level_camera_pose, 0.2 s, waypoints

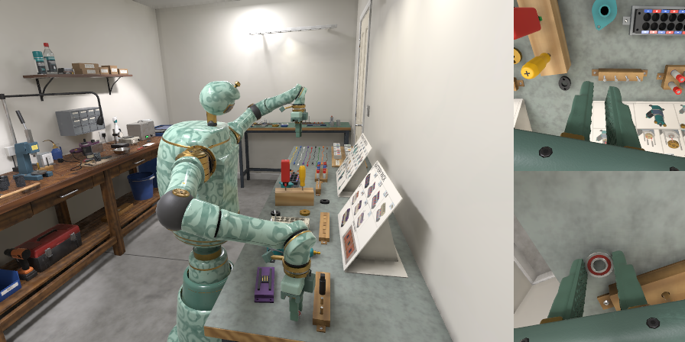R 79 581 640, -1 100 -1, 39 1 92, 27. L 204 287 1538, 0 100 0, 43 0 90, 14. Base. Camera 613, -1 29 96, 100 4 0
R520645410499600499539501592027 L551572635500600500543500590014 B500500500

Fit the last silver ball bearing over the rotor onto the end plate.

R520643410499600499539501592000
